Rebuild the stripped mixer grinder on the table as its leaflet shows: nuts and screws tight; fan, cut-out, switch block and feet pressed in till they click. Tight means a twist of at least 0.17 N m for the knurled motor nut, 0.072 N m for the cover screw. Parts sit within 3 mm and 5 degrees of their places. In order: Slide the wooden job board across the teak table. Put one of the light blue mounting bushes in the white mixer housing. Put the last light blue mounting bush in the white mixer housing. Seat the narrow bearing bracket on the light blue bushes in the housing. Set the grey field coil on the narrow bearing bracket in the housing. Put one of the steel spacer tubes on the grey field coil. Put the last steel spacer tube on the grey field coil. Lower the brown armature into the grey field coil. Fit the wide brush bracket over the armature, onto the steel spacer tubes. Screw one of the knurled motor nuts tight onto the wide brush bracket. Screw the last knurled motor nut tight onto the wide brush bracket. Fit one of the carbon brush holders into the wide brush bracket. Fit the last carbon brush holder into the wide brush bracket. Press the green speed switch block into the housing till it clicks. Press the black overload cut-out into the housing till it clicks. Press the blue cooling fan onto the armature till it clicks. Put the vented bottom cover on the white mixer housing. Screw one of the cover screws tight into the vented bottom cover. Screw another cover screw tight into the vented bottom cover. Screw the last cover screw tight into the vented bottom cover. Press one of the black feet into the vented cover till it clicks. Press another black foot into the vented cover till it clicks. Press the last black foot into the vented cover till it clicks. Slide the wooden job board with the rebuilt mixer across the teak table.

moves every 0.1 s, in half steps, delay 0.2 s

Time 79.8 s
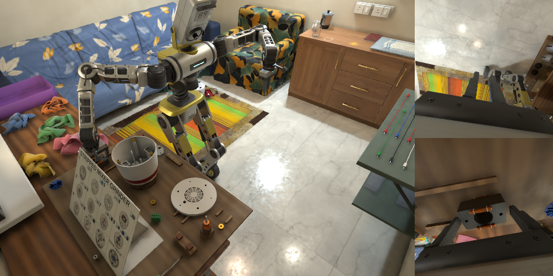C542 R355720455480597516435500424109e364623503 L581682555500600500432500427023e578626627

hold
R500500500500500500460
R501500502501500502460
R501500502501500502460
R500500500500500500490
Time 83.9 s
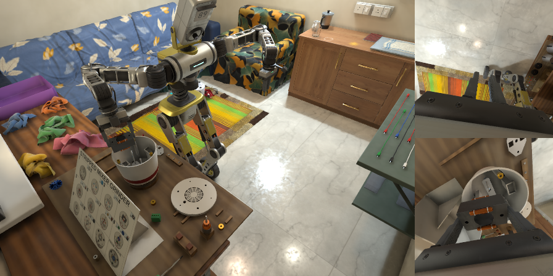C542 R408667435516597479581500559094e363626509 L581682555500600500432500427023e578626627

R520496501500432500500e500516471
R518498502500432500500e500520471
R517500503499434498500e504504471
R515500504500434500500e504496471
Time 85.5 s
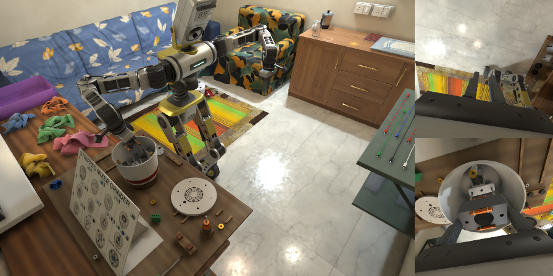C542 R417679436518597519428500569094e367631485 L581682555500600500432500427023e578626627

hold
hold
hold
R501494502
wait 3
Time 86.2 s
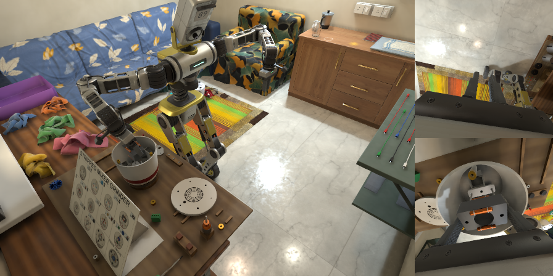C542 R417680436518597519428500569094e367631485 L581682555500600500432500427023e578626627

R500496500500498500500
R500500500
R500504500
R500506500
R500504500
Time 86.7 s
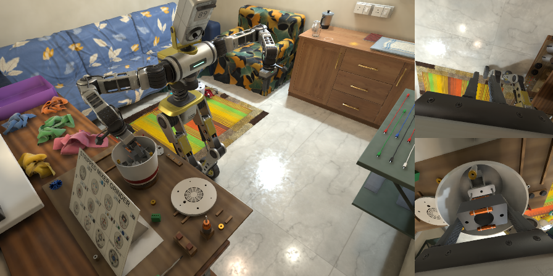C542 R417680436518597519427500569094e367631485 L581682555500600500432500427023e578626627

R500504500
R499502503
hold
R500494500
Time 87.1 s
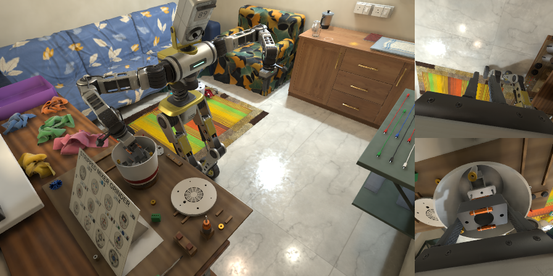C542 R417682436518597519427500569094e367630485 L581682555500600500432500427023e578626627

hold
hold
R501508502
R501522502
R500530500
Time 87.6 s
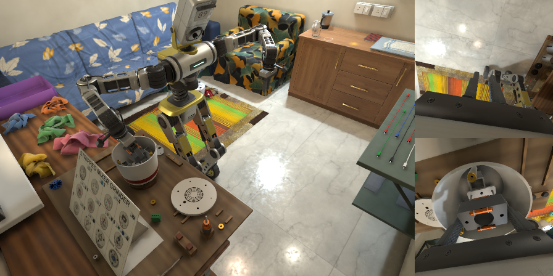C542 R417683436518597519427500569094e367630485 L581682555500600500432500427023e578626627

R500534500500500500500
R497550499e501508494
R499564498
R499568498
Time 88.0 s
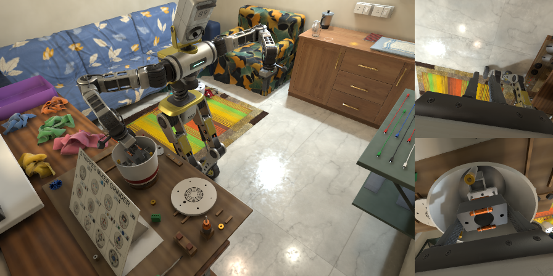C542 R417687436520597517427503569094e367630486 L581682556500600499432499427023e578626627

R501568502
R501528502
R499512503
R498512501
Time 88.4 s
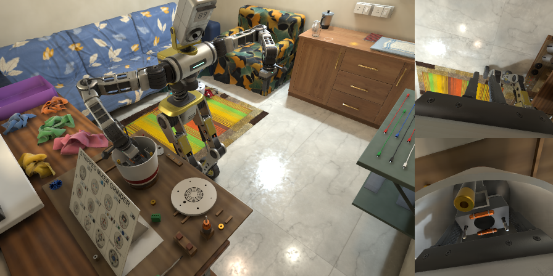C542 R417700436518597519427500569095e367631484 L580682555500600500432500427023e578626627

R500510500
hold
R501500502498500501510
R500498500498500501507
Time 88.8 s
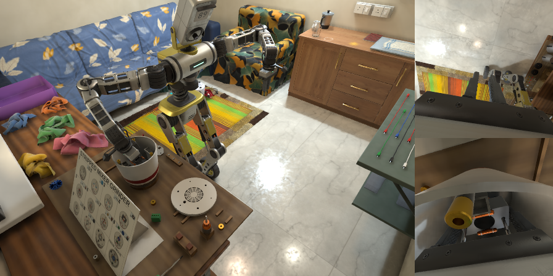C542 R417703436518597519427500569095e368631483 L581682555500600500432500427023e578626627

R498500501500500500500
hold
hold
hold
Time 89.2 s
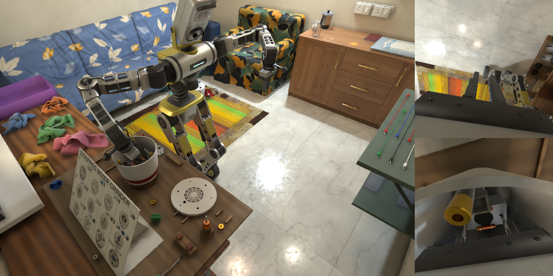C542 R417703436518597518427500569102e368631483 L581682555500600500432500427023e578626627

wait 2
R500474500
R500446500e495502513
R500434500e497502514
R500430500e498502508
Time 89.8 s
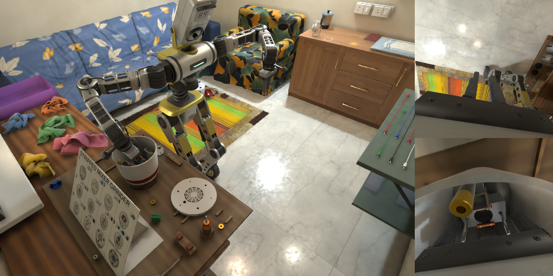C542 R417699436518597518427500569102e367631484 L581682555500600500432500427023e578626627

R500418500
R506406501500496500500
R532420512498490501500
R563442525497484502500
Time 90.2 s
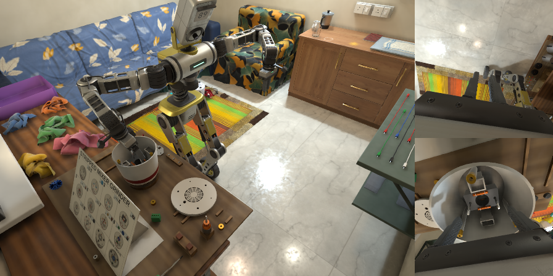C542 R417682436518597518427501569102e367631486 L581682555500600500432500427023e578626627

R584468534495482503500
R593486536495480503500e523504445
R598496537495480503500e531504435
R598500537494482502500e541504428
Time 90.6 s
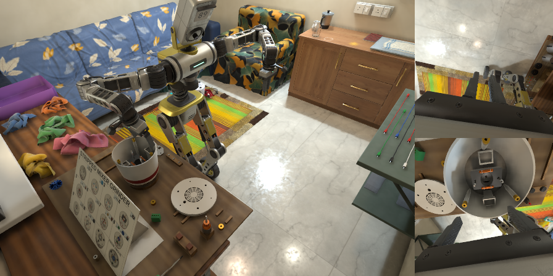C542 R431672442514598517420501560102e369630480 L581682555500600500432500427023e578626627

R596502538494482502500
R595500536496480501500
R598500537497480502500
R598500537495482503500
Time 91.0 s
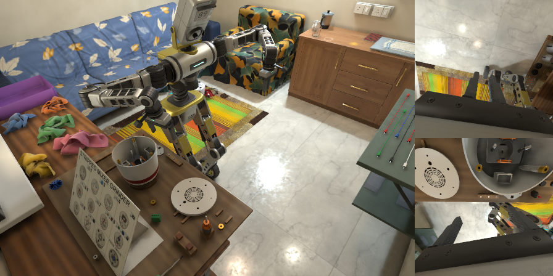C542 R452671450509599514412501548102e377631465 L581682555500600500432500427023e578626627

R598500537494482502500
R597500535496482501500
R595500536496480501500
R597500535494480502500e623496452 Le500500500
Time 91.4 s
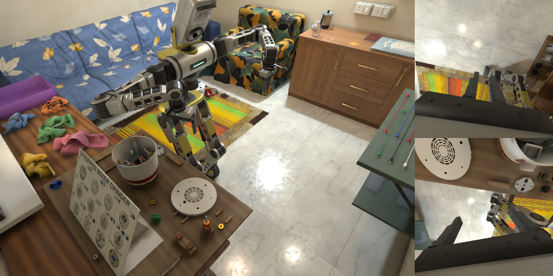C542 R473671458505599511406501535102e397631447 L581682555500600500432500427023e578626627

R598500537494482502500
R598500537494482502500
R596502538494480499500
R598500537494480499500
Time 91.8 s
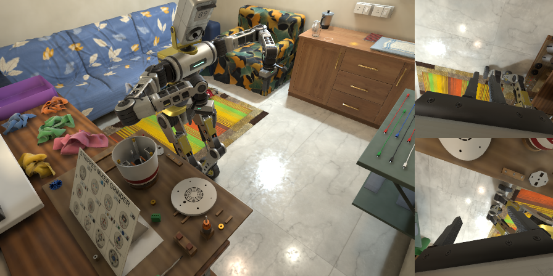C542 R496671466501600507402500520102e430631435 L581682555500600500432500427023e578626627

R598500537494482499500
R595500536494482499500
R584500530494484499500
R567500524494486499500e572488523
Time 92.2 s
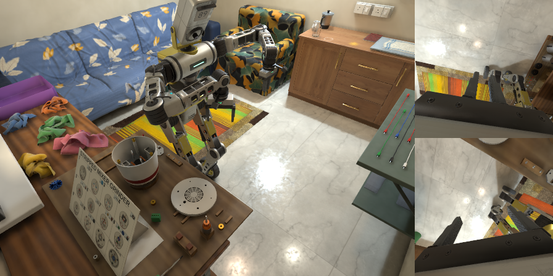C542 R514672473500600503400500507102e450630435 L581682555500600500432500427023e578626627

R550500517497490499500e550486519
R535500512499494498500e535492515
R516500506
R506500501499498498500
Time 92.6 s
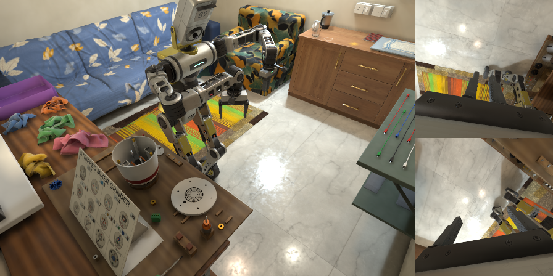C542 R528672478500600501400500498102e466628440 L581682555500600500432500427023e578626627

hold
R500500500
hold
B501500497
B501500491
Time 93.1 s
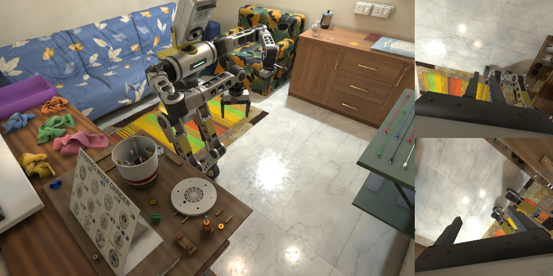C542 R529672479501600500400501497102e468628441 L581682555500600500432500427023e578626627

B500500483
B499500476
B500500470
R499500498 B500500464
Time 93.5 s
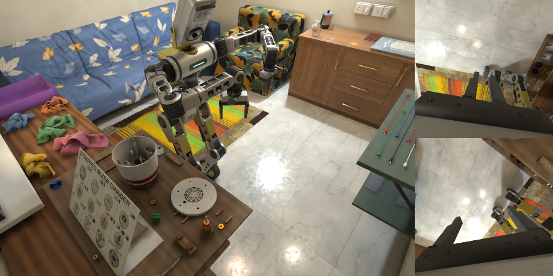C542 R526671476501600500400501502102e463628441 L580682550500600500428500430023e581626622

L501500497 B500500458
B500500452
B500500446
B500500441
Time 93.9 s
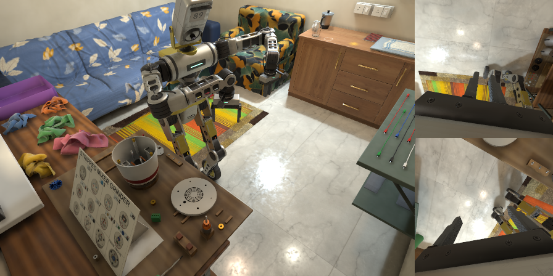C542 R515671469501600500401501514102e449628442 L579682536500600500420500439023e588626607

B500500436
R498500501 B500500432
L499500498 B500500428
B500500424
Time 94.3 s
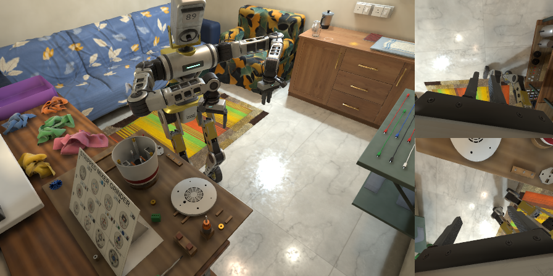C542 R500671463501600500405501530102e433628446 L574682518500600500412500453023e594626590

R499500498 B500500421
B500500419
B500500417
B500500415
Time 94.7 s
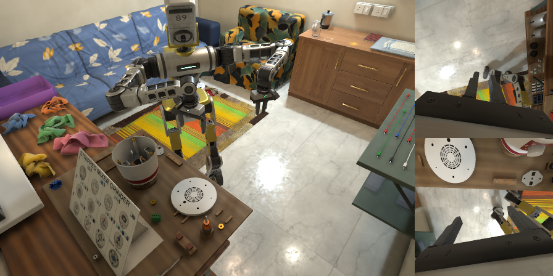C542 R477671457501600500414501551102e409628456 L561682494500600500403500474023e598626561

B500500414
B500500414
L500500500 B500500414
B500500415
